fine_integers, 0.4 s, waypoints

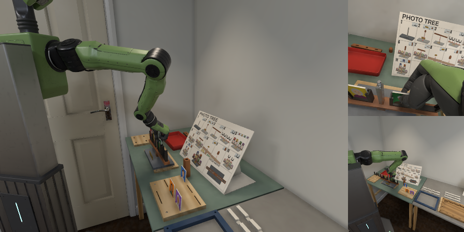R 297 -438 149, 28 21 -94, 33 -94 -11, 0, tips 14 33 125, 17 52 126, 7 44 66, -10 38 59. Base. Camera -619 -702 558, 94 19 -28, 19 -98 -3
29727,-43776,14859,-29022,-4639,-4748,0,1394,3326,12450,1666,5186,12570,664,4391,6587,-967,3784,5880,0,0,0

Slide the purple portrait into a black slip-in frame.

29736,-43781,14855,-29022,-4632,-4730,1591,1512,2550,12461,1520,6706,12574,664,4378,7337,-967,3902,6426,-8,0,-1
